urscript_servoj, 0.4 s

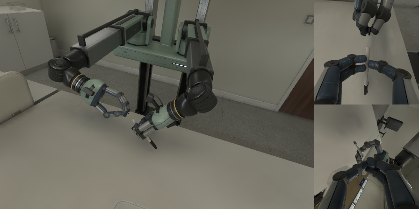R joints -1 83 243 69 -88 -130, 704 70 163, -2 93 -36, -55 29 78, 0, tips 0 -8 145, 12 8 147, -12 3 145. L joints 11 86 244 44 -95 -11, 701 122 110, 0 -71 -71, -100 0 0, 2, tips 0 11 130, 12 -8 131, -12 -8 131. Torso joints 572. Camera 1103 271 502, -81 -19 -56, -31 94 13
servoj([-0.0173, 1.4478, 0.243, 1.2099, -1.5275, -2.2652]) # right
rq_move(255) # right
set_thumb([0.000, -0.008, 0.145]) # right
set_index([0.012, 0.008, 0.147]) # right
set_middle([-0.012, 0.003, 0.145]) # right
servoj([0.1889, 1.4968, 0.244, 0.7714, -1.6517, -0.1845]) # left
rq_move(252) # left
set_thumb([0.000, 0.011, 0.130]) # left
set_index([0.012, -0.008, 0.131]) # left
set_middle([-0.012, -0.008, 0.131]) # left
set_torso([0.572])

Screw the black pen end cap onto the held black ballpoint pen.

servoj([-0.0272, 1.4368, 0.241, 1.2122, -1.5066, -2.2685]) # right
set_thumb([0.000, -0.003, 0.143]) # right
set_index([0.012, 0.003, 0.145]) # right
set_middle([-0.012, 0.002, 0.145]) # right
rq_move(255) # left
set_thumb([0.000, -0.003, 0.119]) # left
set_index([0.012, 0.003, 0.125]) # left
set_middle([-0.012, 0.003, 0.124]) # left
